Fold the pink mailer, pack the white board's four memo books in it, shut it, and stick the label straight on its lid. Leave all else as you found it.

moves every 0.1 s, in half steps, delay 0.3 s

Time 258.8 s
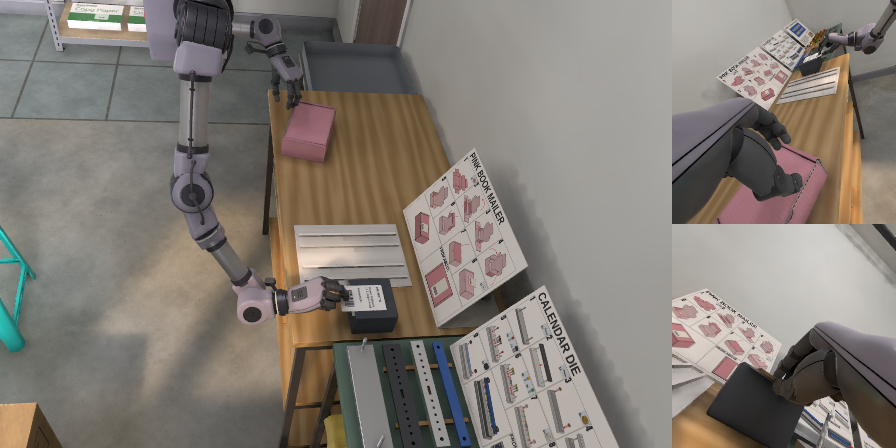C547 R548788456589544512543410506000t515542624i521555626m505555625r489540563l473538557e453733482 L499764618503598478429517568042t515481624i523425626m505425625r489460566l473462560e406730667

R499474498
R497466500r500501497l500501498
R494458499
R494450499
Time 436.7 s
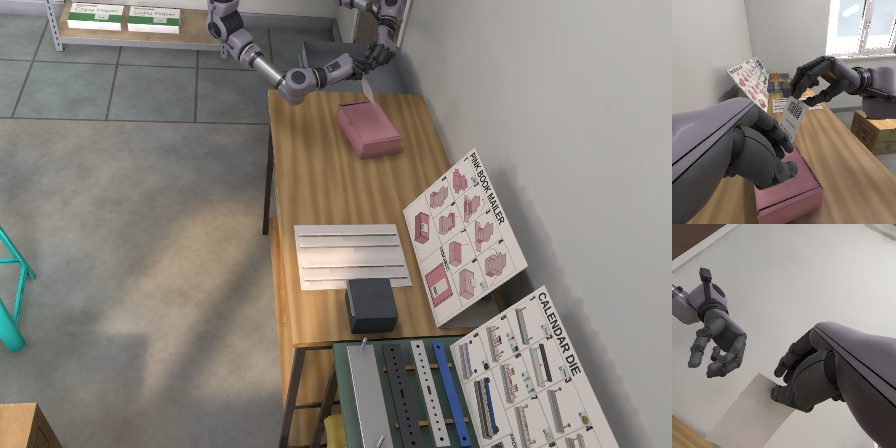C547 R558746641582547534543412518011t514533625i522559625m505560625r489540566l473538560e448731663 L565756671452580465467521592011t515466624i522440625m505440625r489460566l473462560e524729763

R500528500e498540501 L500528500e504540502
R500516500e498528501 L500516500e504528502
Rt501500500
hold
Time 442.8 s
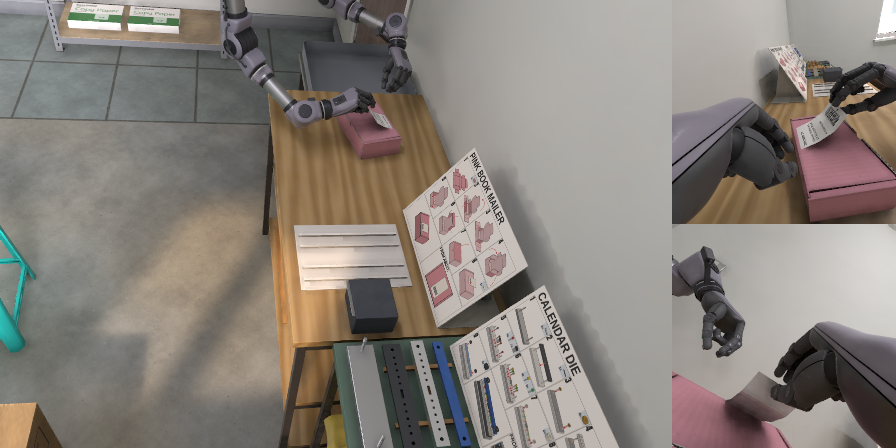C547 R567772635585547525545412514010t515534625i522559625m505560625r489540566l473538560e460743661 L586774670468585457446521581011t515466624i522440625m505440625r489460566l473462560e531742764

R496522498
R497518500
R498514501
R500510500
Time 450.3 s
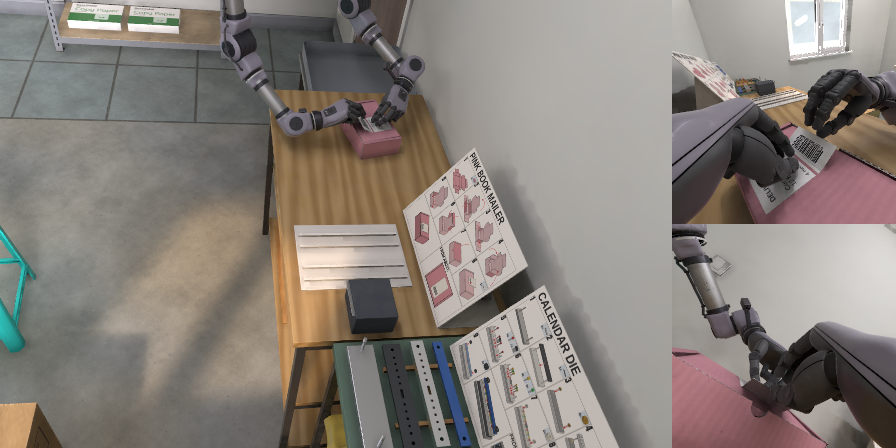C547 R561782632584547525545412514011t516534624i522559625m505560625r489540566l473538560e458743658 L577787638448581474497528596004t519463624i521446624m505441624r488458558l472460553e551729724

hold
R496500498
hold
hold
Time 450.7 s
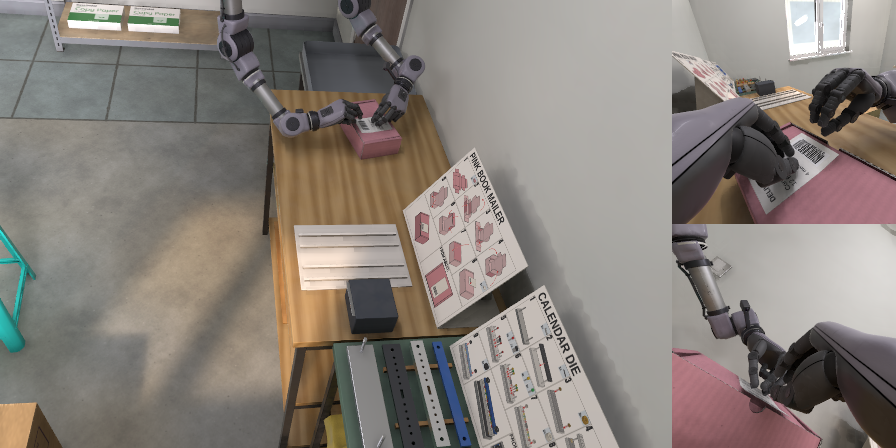C547 R558782631584547525545412514011t516534624i522559625m505560625r489540566l473538560e456744658 L577787638448581474497528596004t519463624i521446624m505441624r488458558l472460553e551729724

R489494496t499498500i500502500m500502500 L493508500
R480488490 L494496502
R473486488t500497500i500504500m500503500 L494490499
R476486488i500502500 L497486500t499505501i500496501m500500501r500503507l501502506
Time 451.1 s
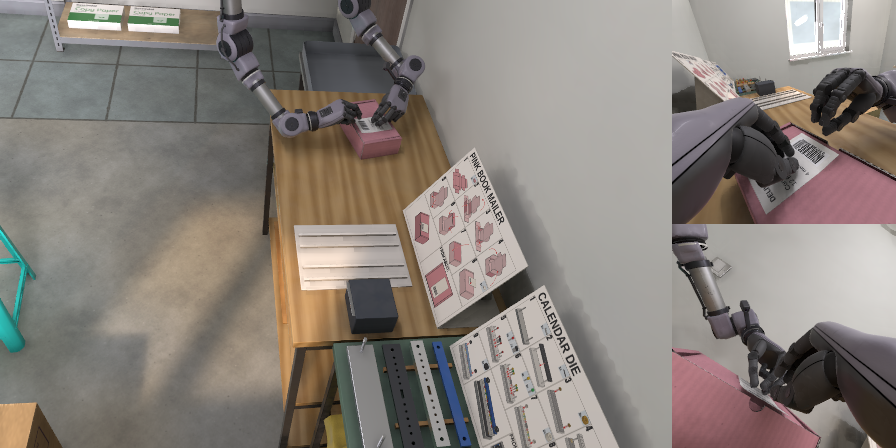C547 R557781631584547525545412514011t515534624i522560625m505560625r489540566l473538560e455744658 L577786638448582475497528596003t518462623i521446624m505441624r488458558l472460553e550730725

R477484487t500496500i500504500m500504500 L493490498500504503500
R476484485t500498500i500501500m500502500 L482496493498506504500r500501506l500501505
R474482482500498500500t500496500i500504500m500504500 L473498488496508505500l500500502
R471480479t500498500i500502500m500501500 L466500486496512505500
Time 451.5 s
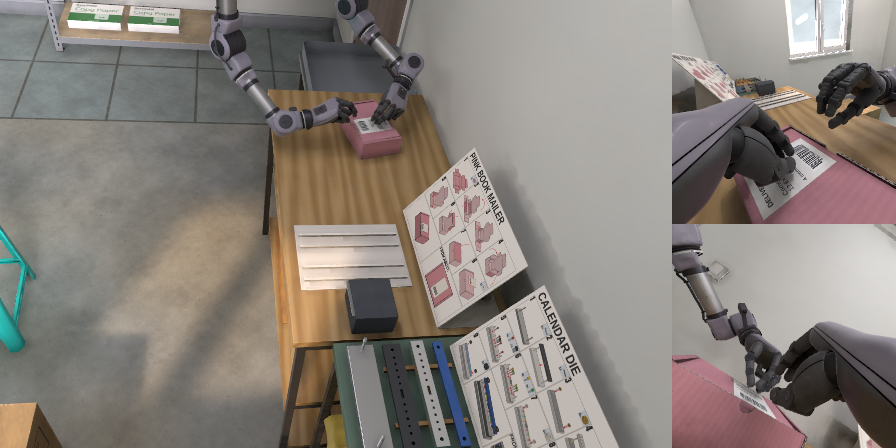C547 R553778628584547525545412514017t515531624i522563625m505563625r489540566l473538560e451744657 L576784638448582475497528596004t516462623i521444625m505442625r489460562l473462556e549731725

R472478476500496503500t500496500i500505500m500504500 L471500485496512505500r500500501
R473474475499496506500t500499500i500501500m500501500 L477500490498508504500
R475476477498496504500t500496500i500504500m500504500 L485502494
R477482480500496503500t500498500i500501500m500502500 L492508499
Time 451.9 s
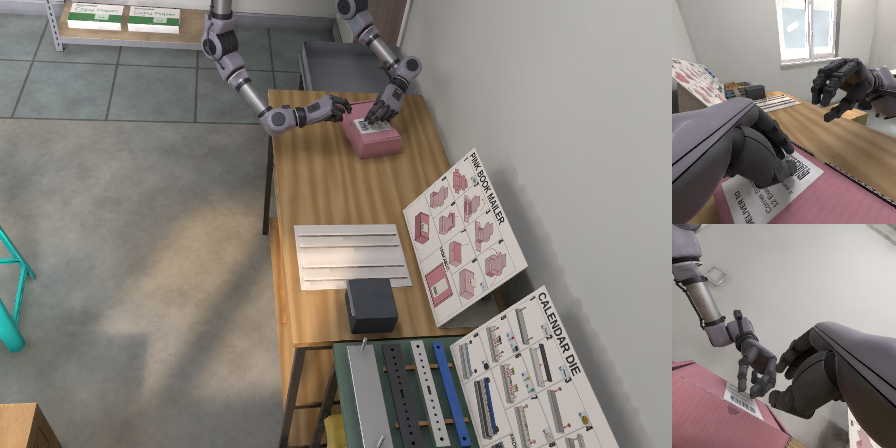C547 R547774624584548526546412515024t515527624i522567625m505566625r489540566l473538560e445743655 L569784636443579477503530595007t515465624i521442625m505442625r489460566l473462559e549730723

R483482481500496503500t500495500i500504500m500505500 L497512500
R485482481498496504500t500498500i500501500m500501500 L500514500
R485484484498496504500t500496500i500504500m500504500 L499514498
R485486484500496503500t500499500i500502500m500501500 L500514500
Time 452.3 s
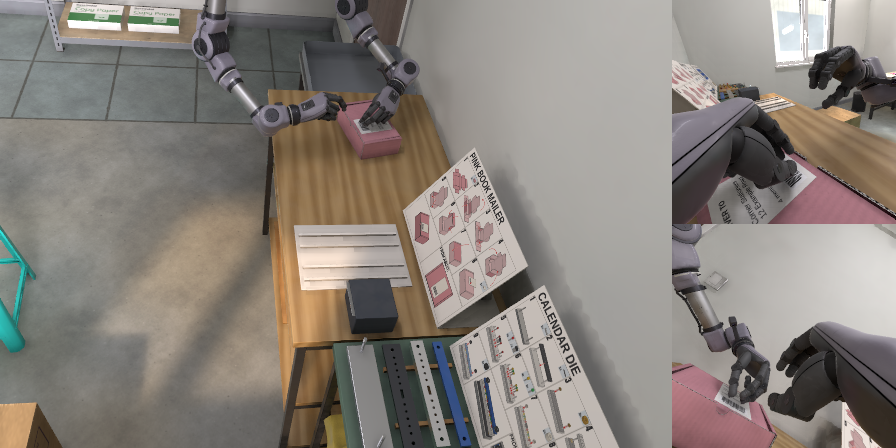C547 R541769619581551529548414517033t515523624i523570625m505571625r489540566l473538560e438742649 L567785634441578478505530595007t515465624i521442625m505442625r489460566l473462559e549729721

R485488484500496503500t500496500i500504500m500504500 L498514501500500500500
R487488483500496503500t500498500i500501500m500501500 L497516500t497501501
R489490486500496503500t500495500i500504500m500504500
R491492489t500499500i500501500m500501500 Lt495501501
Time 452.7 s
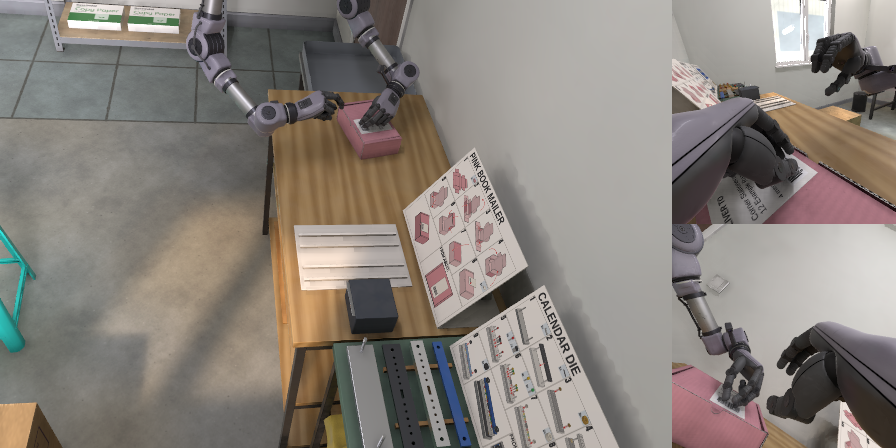C547 R538765615579554530550416519039t515520624i523574625m505574625r489540566l473538560e434740645 L567787634441578478505531595007t518464624i521442625m505442625r489460566l473462559e550728720

R493494490500498500500t500496500i500504500m500504500 Lt494502501m500500501
R493494490500498500500t500499500i500501500m500501500 L494514502
R494494492498498501500t500496500i500504500m500504500 L494506502t493502500
R494494492498498501500t500499500i500501500m500501500 L495496504t492503500
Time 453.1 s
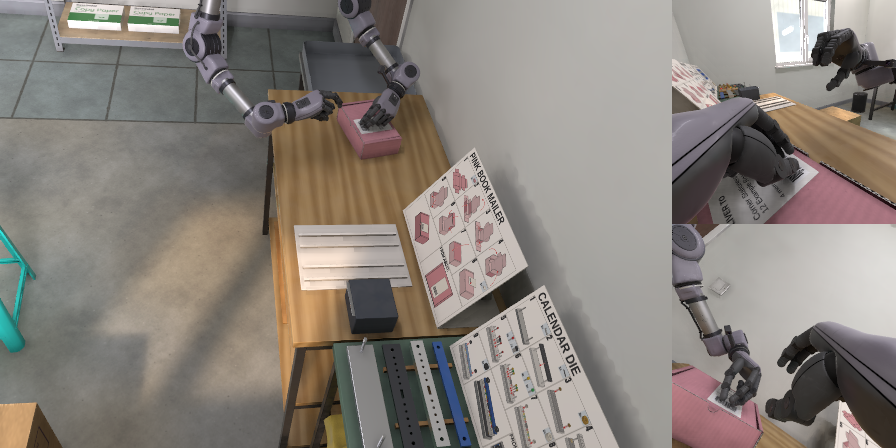C547 R536764613577555532551416521045t515517624i523577625m505577625r489540566l473538560e433739642 L567787634441578478505531595006t519463624i521442625m505442625r489460566l473462559e550727719

R495496494t500496500i500504500m500504500 L496480505t492503500
R498498494500498500500t500493500i501507500m500506500 L501472504
R499498498t500490500i501509500m500509500 L502482503t501500500
Rt500489500i501510500m500510500 Lt504499500
